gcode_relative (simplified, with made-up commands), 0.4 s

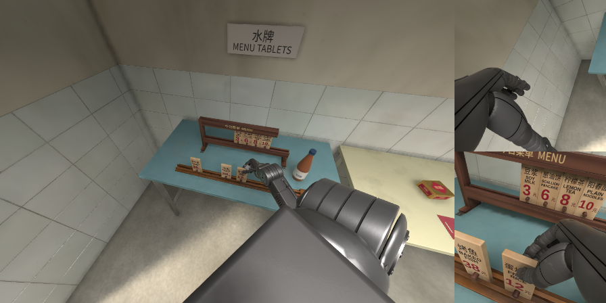R 406 -389 111, 44 32 -84, 60 -80 0, 7, tips 13 28 105, 17 47 106, 3 48 105, -11 47 103, -23 44 91. L 433 250 591, 0 0 -100, -100 0 0, 81, tips 13 10 103, 18 -89 104, 3 -90 105, -11 -90 102, -24 -88 86. Base. Head -39 47. Camera 113 -50 718, 53 -43 -73, -62 -78 0

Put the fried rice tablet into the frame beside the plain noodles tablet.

T1 G91 G1 X3.2 Y-16.3 Z55.7 A0.0 B0.0 C0.0 S0.0
T1 M100 (thumb) -0.5 -0.6 1.1
T1 M100 (index) 0.2 -2.8 -0.5
T1 M100 (middle) 0.0 -2.3 -0.8
T1 M100 (ring) -0.4 1.6 -1.1
T1 M100 (little) -0.2 -1.5 0.1
